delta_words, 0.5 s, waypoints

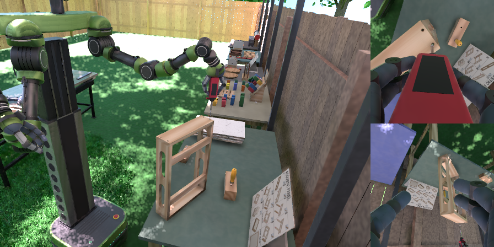R -488 497 741, 54 82 18, -39 5 92, 55, tips 0 -37 145, 12 35 146, -12 36 147. L 168 434 1207, -1 100 1, 99 0 12, 35, tips 0 25 144, 12 -27 146, -12 -27 146. Base. Camera 1867, 3 46 89, 100 -6 0

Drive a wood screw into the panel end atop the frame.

R right 0 open 1t500500499i500500500m500500500 L left 2 down 1 away 2 tipaway 0 close 15t500459476i500534486m500534485 B500500500
